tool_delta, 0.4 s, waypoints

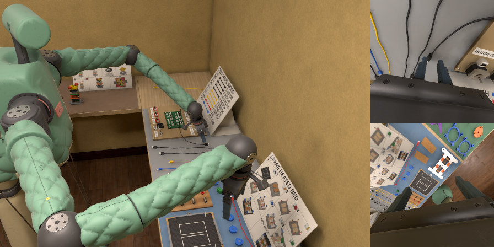R 166 814 756, 0 100 0, -49 0 -87, 110. L 123 1196 1602, 27 96 6, -19 -1 98, 26. Base. Camera 1246, 1 56 83, 100 -2 0

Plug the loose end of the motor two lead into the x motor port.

R499500499 L520503482500445500500 B500500500
